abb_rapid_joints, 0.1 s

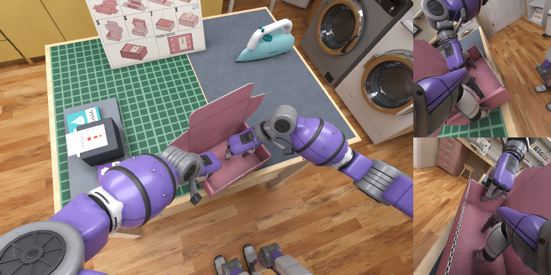R joints 44 17 -44 85 61 -72 -47, 431 10 17, 1 0 -100, 11 99 0, 28, tips 15 17 124, 15 77 125, 6 44 74, -10 40 66. L joints 102 48 -127 106 -88 27 156, 388 144 46, -3 14 -99, -27 95 14, 9, tips 15 -28 123, 16 -60 124, 7 -44 68, -10 -41 60. Torso joints 524. Base. Camera 222 236 719, 40 -19 -90, -32 -95 6
T_ROB_R: MoveAbsJ [44.1,17.4,-43.8,84.6,60.6,-71.6,-46.9], vmax, fine, tool0;
T_ROB_R: g_MoveTo 28.5;
T_ROB_R: Set_thumb [15.1,16.8,124.4];
T_ROB_R: Set_index [15.1,76.9,125.3];
T_ROB_R: Set_middle [6.3,43.6,74.5];
T_ROB_R: Set_ring [-10.1,40.2,66.2];
T_ROB_L: MoveAbsJ [101.8,48.4,-126.8,106.0,-87.6,27.5,156.3], vmax, fine, tool0;
T_ROB_L: g_MoveTo 8.9;
T_ROB_L: Set_thumb [15.4,-28.2,123.4];
T_ROB_L: Set_index [16.3,-60.4,124.0];
T_ROB_L: Set_middle [6.6,-43.6,67.7];
T_ROB_L: Set_ring [-9.9,-41.3,60.2];
Set_torso [523.9];
Set_base [0.0,0.0,0.0];

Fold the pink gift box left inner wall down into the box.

T_ROB_R: MoveAbsJ [43.7,17.2,-44.1,83.5,60.5,-71.1,-47.7], vmax, fine, tool0;
T_ROB_R: g_MoveTo 33.1;
T_ROB_R: Set_thumb [14.1,13.8,125.3];
T_ROB_R: Set_index [14.9,80.5,125.8];
T_ROB_R: Set_middle [6.3,44.0,74.3];
T_ROB_R: Set_ring [-10.1,39.7,65.8];
T_ROB_L: MoveAbsJ [100.1,49.3,-124.7,105.8,-88.2,28.8,155.7], vmax, fine, tool0;
T_ROB_L: g_MoveTo 0.0;
T_ROB_L: Set_thumb [16.5,-44.1,119.4];
T_ROB_L: Set_index [17.3,-47.6,120.0];
T_ROB_L: Set_middle [6.6,-43.6,67.5];
T_ROB_L: Set_ring [-9.9,-41.3,60.1];
Set_base [0.1,0.0,0.0];
